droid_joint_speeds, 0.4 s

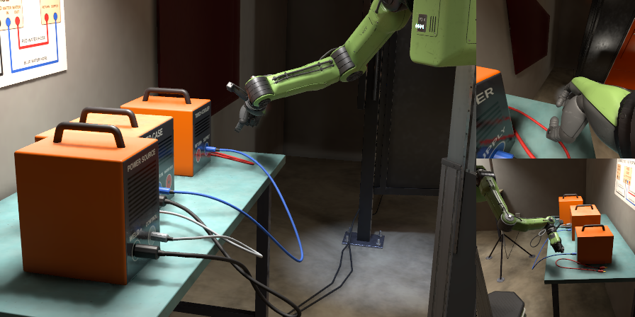R joints -11 50 91 -97 144, 321 -618 109, 24 -43 -87, -69 -71 16, 13, tips 17 27 107, 18 67 108, 6 44 75, -10 40 66. Torso joints 861. Base. Camera 1162 1286 588, -39 -88 -27, -92 40 1

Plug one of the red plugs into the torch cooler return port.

[0.04, -0.02, -0.02, 0.00, -0.04, 0.87, 0.000, 0.000, 0.000, 0.000, 0.000, 0.000, 0.000, 0.000, 0.000, 0.000, 0.000, 0.000, 0.000, 0.029, 0.000, -0.084]
